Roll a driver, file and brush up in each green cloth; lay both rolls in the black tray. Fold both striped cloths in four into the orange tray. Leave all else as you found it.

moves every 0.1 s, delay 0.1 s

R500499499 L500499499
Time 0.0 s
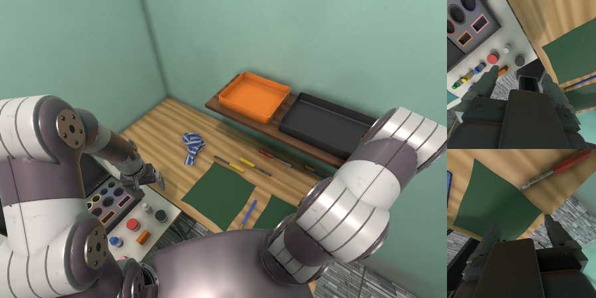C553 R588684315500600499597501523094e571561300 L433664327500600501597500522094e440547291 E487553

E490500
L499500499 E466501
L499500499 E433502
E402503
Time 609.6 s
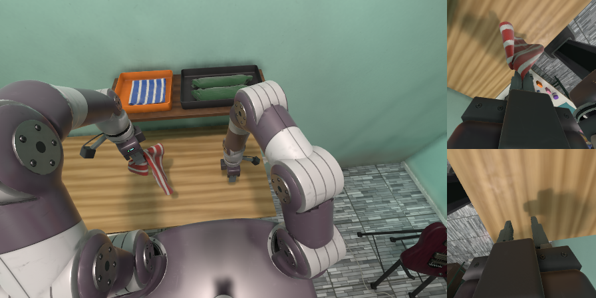C556 R510694344500600499489501599040e520570323 L435633329500600501559501419006e448537273 E494556

hold
hold
hold
hold
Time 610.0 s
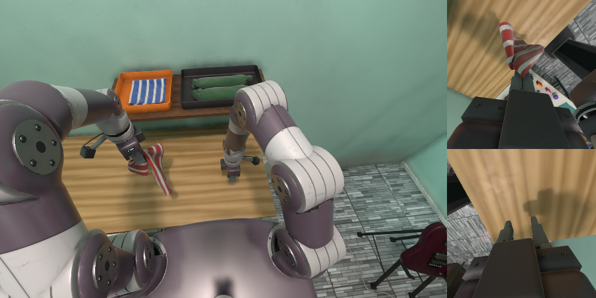C556 R510694344500600499489501599040e520570323 L435634329500600501559501419006e448537273 E494556

hold
hold
hold
hold
hold
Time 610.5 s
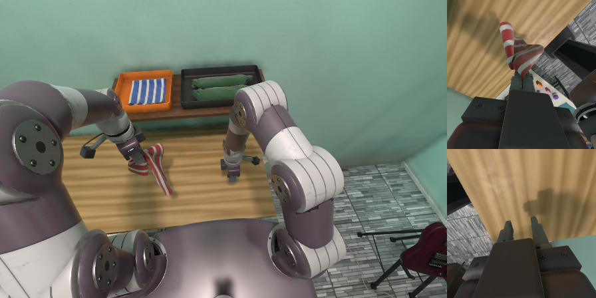C556 R510694344500600499489501599040e520570323 L435634329500600501559501419006e448537273 E494556

hold
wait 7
R492500496499500507506
R484501493498500514511
R482500494499500516500
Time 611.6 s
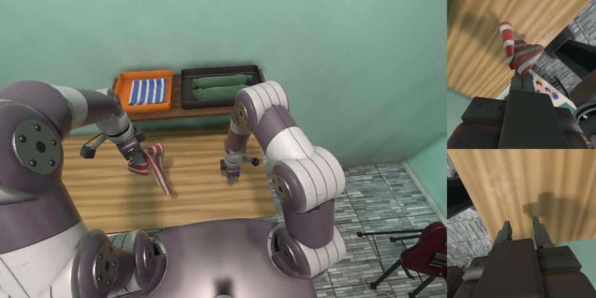C556 R506694343490599498489501599051e521571322 L435634329500600501559501419006e448537273 E494556

R482499494499500517506
R481499493499500517500
R481499493499500517506
R481499493499500517500
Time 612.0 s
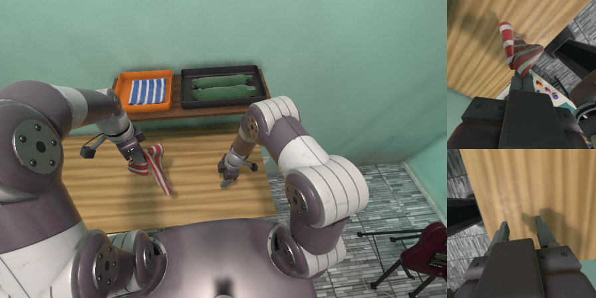C556 R498695340466594496489501599063e527576317 L435633330500600501559501419006e448537273 E494556

R481499493499500517506
R481498493498500517500
R482498493498500517505
R482498493499500517500
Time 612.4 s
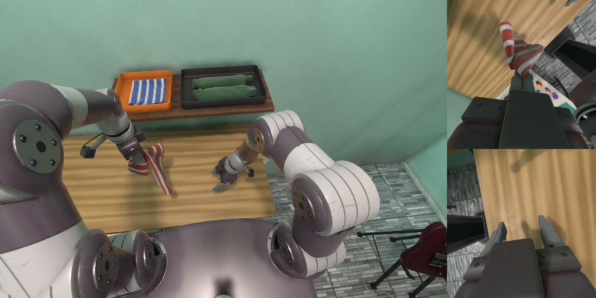C556 R490694337444583493489501599074e531583314 L435634330500600501559501419006e448537273 E494556

R482498493499500517506
R482498493499500517500
R484497494499500516500
R491498495499500510500
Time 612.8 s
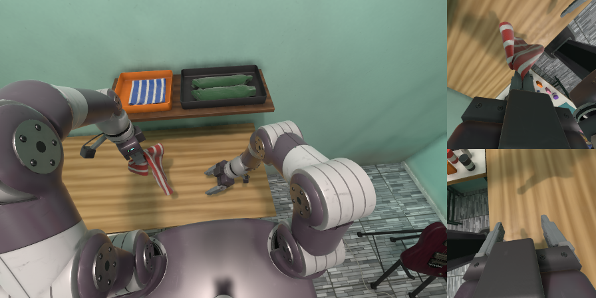C556 R482694335426567492489500599080e532591314 L435634330500600501559501419006e448537273 E494556

R497499497
hold
R500499499500500501500
hold
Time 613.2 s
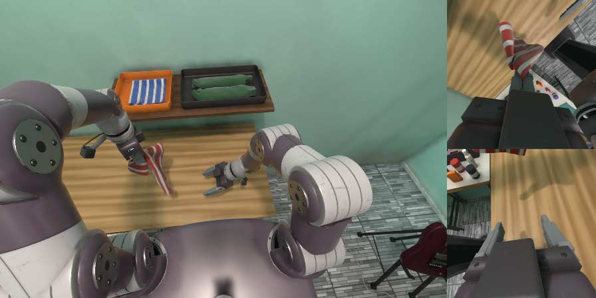C556 R481694334424564492489500599080e532592315 L435634330500600501559501419006e448537273 E494556

hold
hold
hold
hold
hold
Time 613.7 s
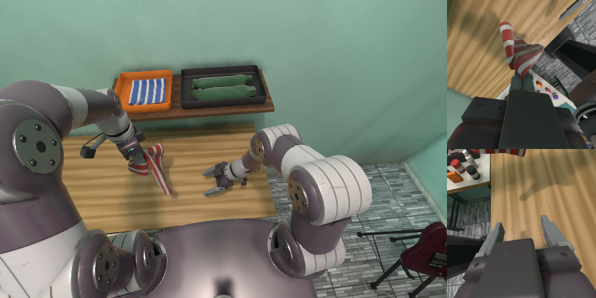C556 R481694334424564492489500599080e532592315 L435634330500600501559501419006e448537273 E494556

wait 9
L500500499500504500500
L500501500500508500500
L501501501500509500500
L501500501500509500500
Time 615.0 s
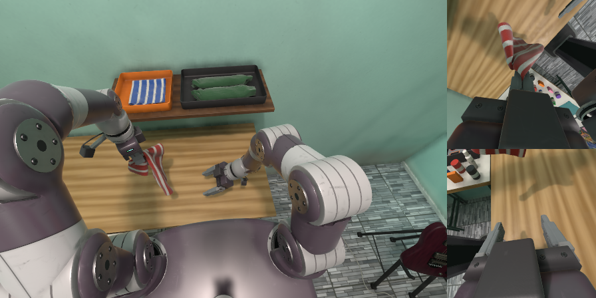C556 R481694334424564492489500599080e532592315 L435634330500600500552500415006e447538274 E494556

L501500501500512500500
R501498499 L500501501500515500500
L500502501500517500500
L500502501500517500500
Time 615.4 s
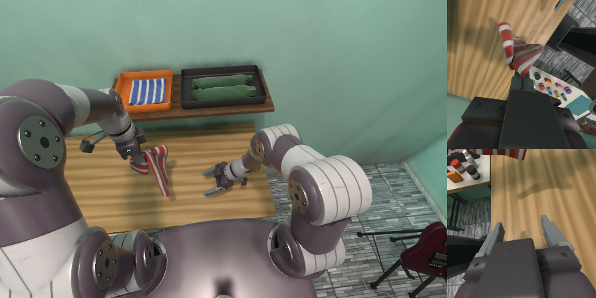C556 R481693334424564492489500599080e532592314 L435635331500600500534500406006e447538275 E494556

L501501502500516500500
L501501502500516500500
L501501501500517500500
R500499499501501500497 L500501501501517500500
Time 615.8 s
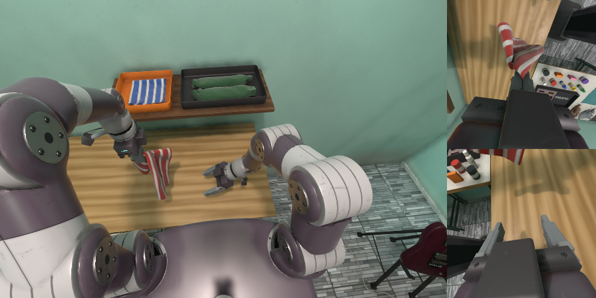C556 R481693334424564492489500599080e532592314 L435636332500600500509500400006e447538277 E494556

R496498499 L500501501501517500500
R493497498500500500500 L501502501500517500500
R492497498 L501502502500516500500
R491498498500500500495 L500501502500516499500
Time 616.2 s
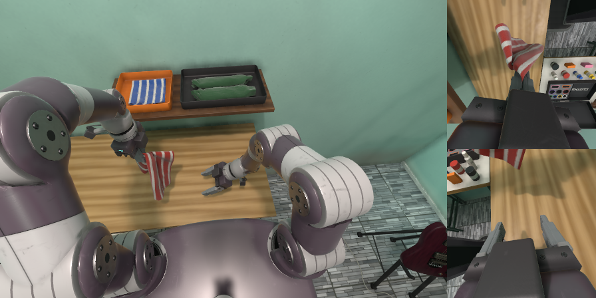C556 R479693334424564492490500599077e531592314 L435637333500600500483500401006e447539279 E494556

R491497497 L500501501500517499500
R491497497e493497501 L501501501500517500500
R491497498 L501501501501516500500
R492497498500500500495 L501502502501516500500
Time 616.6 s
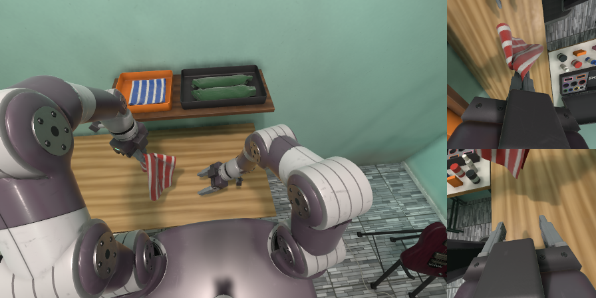C556 R475693333424564492490500599072e528591313 L435638334500600500458500409006e446540280 E494556

R492497498 L501502502500516500500
R492497498 L500501501500517500500
R491497498 L500500501500517500500
R491497498500500500495 L501501501500516500500
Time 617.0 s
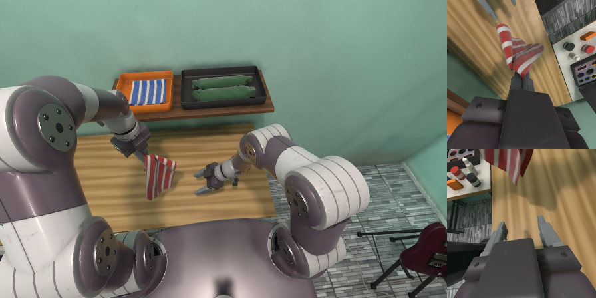C556 R471692333424565492490500599067e526591312 L435640335500600500437500423006e446540282 E494556

R492497498 L501501501500513500500
R492497498 L501501501501510500500
R492497498 L501501501501509500500
R492497497 L501500501500508500500
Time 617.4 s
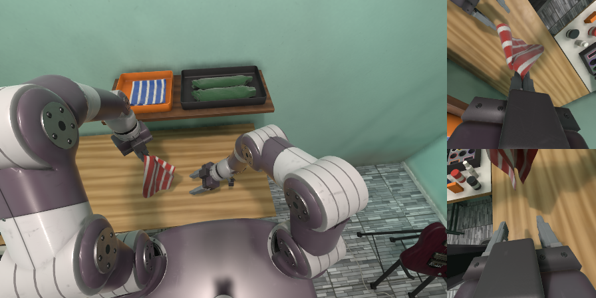C556 R467691332424565492490500599062e523590311 L435641336500600500423500436006e446541282 E494556

R495497498 L501500500500505500500
R499498499500500500497
R501499499500500500497
hold
